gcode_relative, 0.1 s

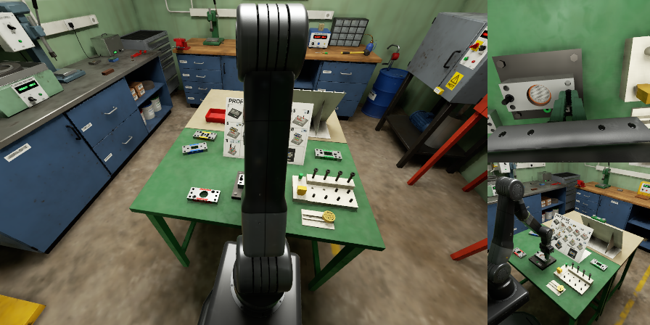R 433 13 928, 0 0 -100, 2 -100 0, 8. Base. Camera -89 15 1538, 70 13 -70, 18 -98 0

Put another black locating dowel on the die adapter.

G91 G1 X-0.1 Y0.2 Z-0.5 A0.0 B0.0 C0.0 S0.4
